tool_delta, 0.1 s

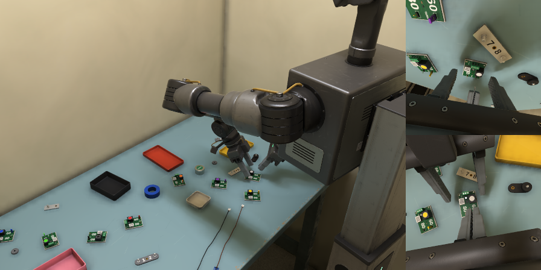R 235 901 1185, -48 87 14, 27 0 96, 2. L 183 912 1187, 48 86 -14, 27 0 96, 62. Base. Camera 954, 0 54 84, 100 -1 0

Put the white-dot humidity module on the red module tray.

R498501507500500500498 L505500512 B500500500
